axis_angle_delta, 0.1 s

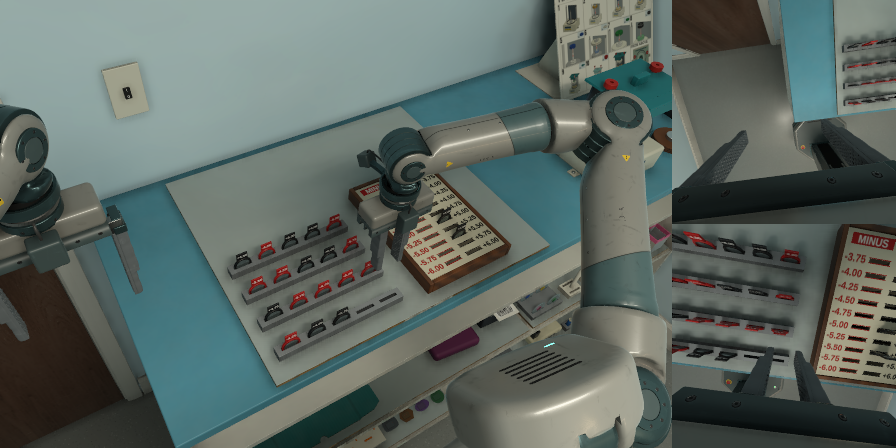R 507 -191 102, 0 -1 -100, -1 -100 1, 36. L 502 318 327, 0 0 -100, 0 -100 0, 128. Base. Camera 21 271 917, 55 -38 -74, -52 -85 5

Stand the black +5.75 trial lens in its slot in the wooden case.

right position: -2.1 6.6 -0.5; rotation: 0.96 0.26 0.07 0.5
left position: 0.0 0.0 0.0
base: 0.0 0.0 0.0
